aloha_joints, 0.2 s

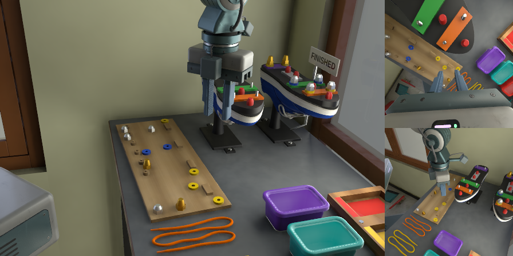R joints 22 27 -4 109 2 43 -29, 495 -207 932, 1 -1 -100, 4 -100 1, 28. Torso joints 510. Base. Camera -107 -527 1229, 76 47 -44, 54 -84 3
[0.389, 0.479, -0.065, 1.895, 0.034, 0.757, -0.508, 0.25, 0.510, 0.000, 0.000, 0.000]

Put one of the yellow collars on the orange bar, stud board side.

[0.356, 0.486, -0.102, 1.978, 0.062, 0.671, -0.375, 0.25, 0.510, 0.000, 0.000, 0.000]
